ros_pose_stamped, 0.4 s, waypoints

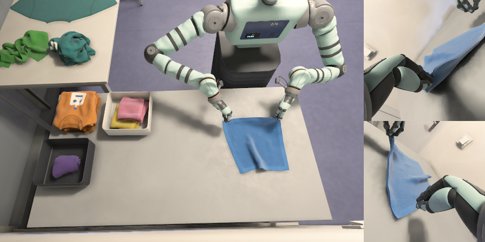R 468 -182 832, 19 14 -97, 78 58 24, 0, tips 12 35 105, 18 44 106, 3 44 105. L 467 62 832, 31 -16 -94, -84 43 -35, 0, tips 12 -36 104, 19 -39 104, 2 -46 106. Base. Camera 923 -379 1797, -42 -1 -91, 3 100 -3
right_pose: {position: {x: 0.4680, y: -0.1816, z: 0.8322}, orientation: {x: 0.446, y: 0.887, z: 0.107, w: 0.054}}
right_gripper: {position: 0.0000}
right_thumb: {thumb_x: 0.0123, thumb_y: 0.0351, thumb_z: 0.1046}
right_index: {index_x: 0.0177, index_y: 0.0444, index_z: 0.1058}
right_middle: {middle_x: 0.0034, middle_y: 0.0438, middle_z: 0.1052}
left_pose: {position: {x: 0.4666, y: 0.0619, z: 0.8316}, orientation: {x: -0.514, y: 0.839, z: -0.150, w: 0.092}}
left_gripper: {position: 0.0000}
left_thumb: {thumb_x: 0.0119, thumb_y: -0.0355, thumb_z: 0.1043}
left_index: {index_x: 0.0191, index_y: -0.0387, index_z: 0.1041}
left_middle: {middle_x: 0.0024, middle_y: -0.0461, middle_z: 0.1059}
base: {forward: 0.0000, left: 0.0000, turn_left: 0.000}

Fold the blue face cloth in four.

right_pose: {position: {x: 0.4692, y: -0.1803, z: 0.8402}, orientation: {x: 0.457, y: 0.881, z: 0.111, w: 0.058}}
right_thumb: {thumb_x: 0.0129, thumb_y: 0.0405, thumb_z: 0.1030}
right_index: {index_x: 0.0177, index_y: 0.0400, index_z: 0.1039}
right_middle: {middle_x: 0.0032, middle_y: 0.0416, middle_z: 0.1043}
left_pose: {position: {x: 0.4670, y: 0.0642, z: 0.8396}, orientation: {x: -0.518, y: 0.837, z: -0.150, w: 0.097}}
left_thumb: {thumb_x: 0.0144, thumb_y: -0.0516, thumb_z: 0.0972}
left_index: {index_x: 0.0169, index_y: -0.0317, index_z: 0.1007}
left_middle: {middle_x: 0.0035, middle_y: -0.0387, middle_z: 0.1025}
base: {forward: 0.0000, left: -0.0001, turn_left: 0.000}
